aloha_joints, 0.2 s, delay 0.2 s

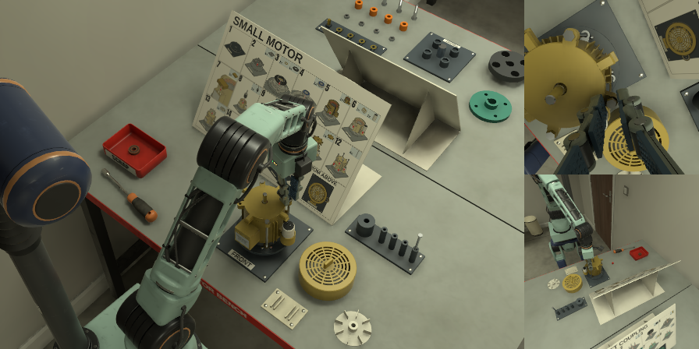R joints 4 29 21 102 -13 51 -57, 507 101 179, 0 0 -100, 98 -18 0, 16. Torso joints 428. Base. Camera -235 -498 1458, 45 42 -78, 69 -72 1
[0.073, 0.505, 0.363, 1.783, -0.224, 0.893, -1.000, 0.12, 0.428, 0.000, 0.000, 0.000]

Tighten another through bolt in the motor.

[0.227, 0.549, 0.575, 1.777, -0.370, 0.929, -1.831, 0.12, 0.428, 0.000, 0.000, 0.000]
